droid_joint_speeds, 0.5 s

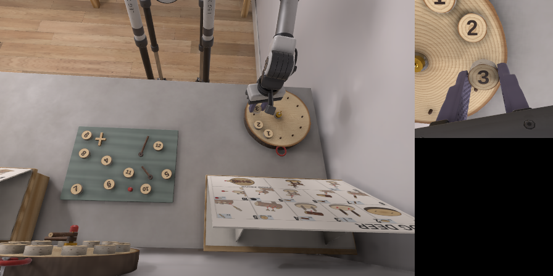R joints -98 105 102 114 80 73 -21, 570 304 859, 0 -1 -100, 14 -99 1, 33. Torso joints 612. Base. Camera 970 70 1558, -38 7 -92, 5 100 5

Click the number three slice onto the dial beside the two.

[0.03, -0.06, 0.09, -0.01, 0.09, -0.06, -0.02, 0.80, 0.000, 0.000, 0.000, 0.000]
